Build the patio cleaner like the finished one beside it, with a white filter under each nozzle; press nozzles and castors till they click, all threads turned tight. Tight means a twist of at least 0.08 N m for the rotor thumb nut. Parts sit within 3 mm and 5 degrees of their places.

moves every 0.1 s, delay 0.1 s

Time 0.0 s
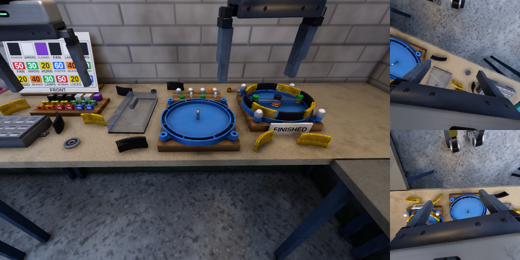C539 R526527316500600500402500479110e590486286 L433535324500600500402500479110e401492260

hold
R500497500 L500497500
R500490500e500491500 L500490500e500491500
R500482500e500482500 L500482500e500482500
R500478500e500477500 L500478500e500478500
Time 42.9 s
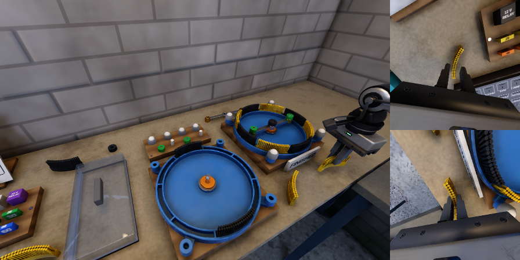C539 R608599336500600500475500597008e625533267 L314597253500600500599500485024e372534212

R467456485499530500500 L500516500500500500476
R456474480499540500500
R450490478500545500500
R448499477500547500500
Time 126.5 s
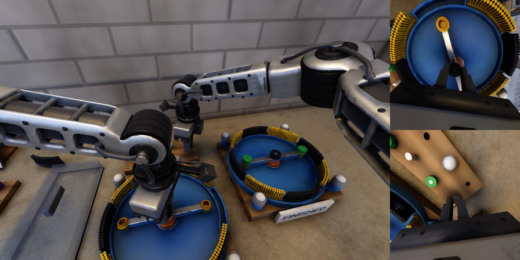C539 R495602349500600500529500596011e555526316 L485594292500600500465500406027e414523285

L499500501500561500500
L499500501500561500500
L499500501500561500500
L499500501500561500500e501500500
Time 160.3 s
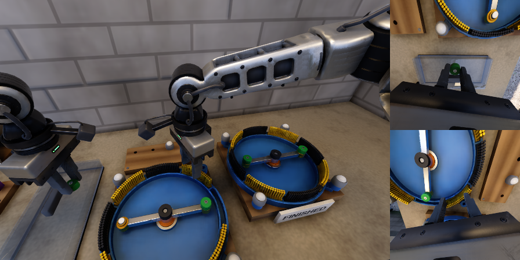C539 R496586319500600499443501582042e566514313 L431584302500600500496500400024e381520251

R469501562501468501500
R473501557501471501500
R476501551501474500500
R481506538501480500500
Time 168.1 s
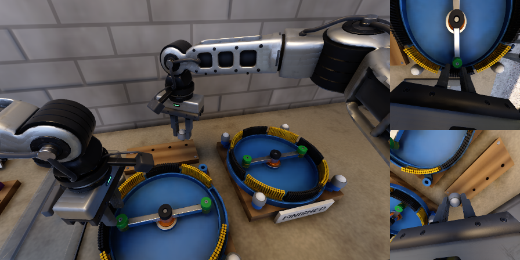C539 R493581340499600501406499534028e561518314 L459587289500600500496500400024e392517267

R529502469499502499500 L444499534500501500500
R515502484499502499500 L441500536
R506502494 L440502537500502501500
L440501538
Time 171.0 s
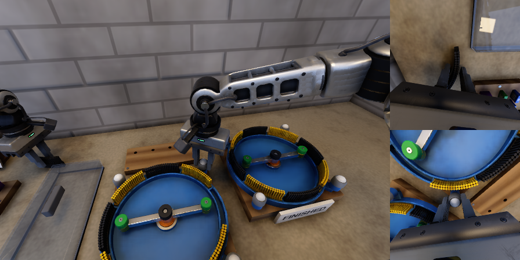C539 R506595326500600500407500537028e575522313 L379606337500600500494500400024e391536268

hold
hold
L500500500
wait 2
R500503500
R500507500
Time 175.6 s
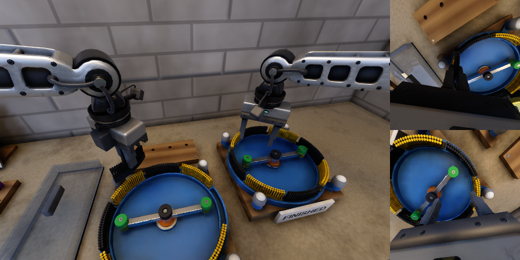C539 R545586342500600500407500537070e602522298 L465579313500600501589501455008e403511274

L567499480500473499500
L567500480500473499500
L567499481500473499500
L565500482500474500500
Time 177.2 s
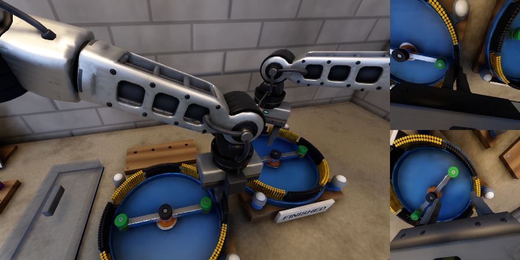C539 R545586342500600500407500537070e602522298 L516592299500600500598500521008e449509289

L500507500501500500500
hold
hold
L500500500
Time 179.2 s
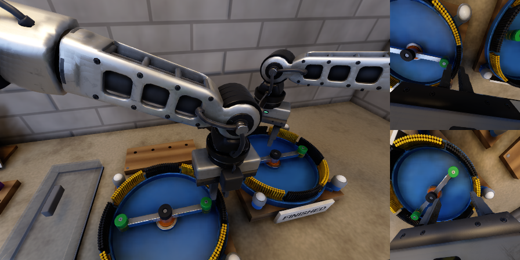C539 R545586342500600500407500537070e602522298 L513584299500600501598500521025e445506287

L435491491499500500514e439487482
L431498490
L430500489
L430501489
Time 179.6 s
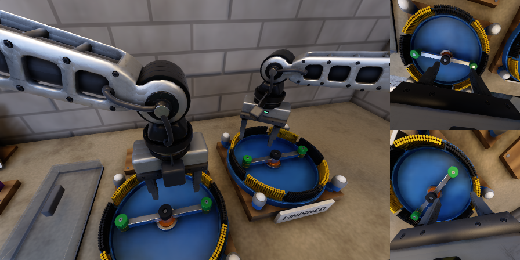C539 R545586342500600500407500537070e602522298 L487578295500600501598499521070e421500279

L429501490
L429502490
L430501489e446515445
L430501489e453519441
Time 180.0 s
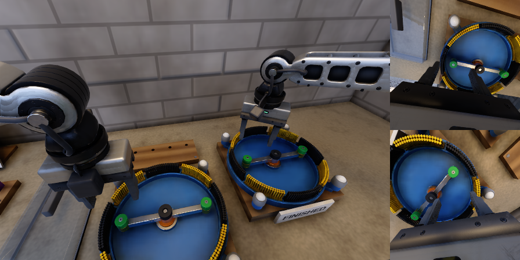C539 R545586342500600500407500537070e602522298 L458578290501600501598499521070e394504262

L430501490e460524438
L433502491e469528441
L448502492e481524455
L465501495e490516471
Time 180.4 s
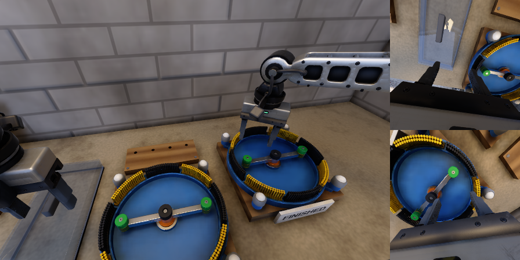C539 R545586342500600500407500537070e602522298 L429578286501600501598499521070e377514236

L482501498499500501500
hold
hold
L500500500
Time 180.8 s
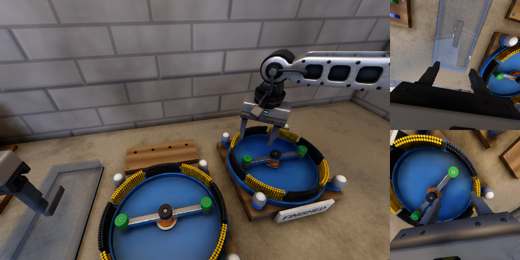C539 R545586342500600500407500537070e602522298 L420578284500600500598499521070e374518228

hold
hold
hold
hold
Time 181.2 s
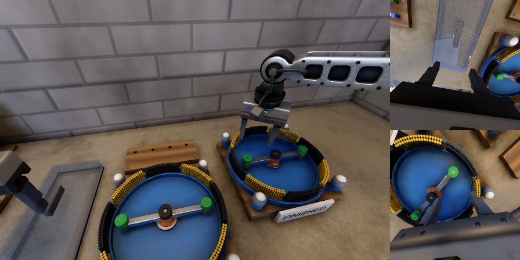C539 R545586342500600500407500537070e602522298 L420578284500600500598500521070e374518228

hold
hold
hold
hold
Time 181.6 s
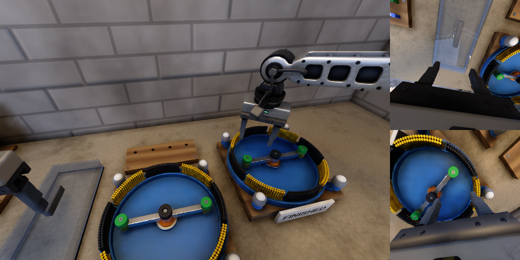C539 R545586342500600500407500537070e602522298 L420578284500600500598500521070e374518228

done
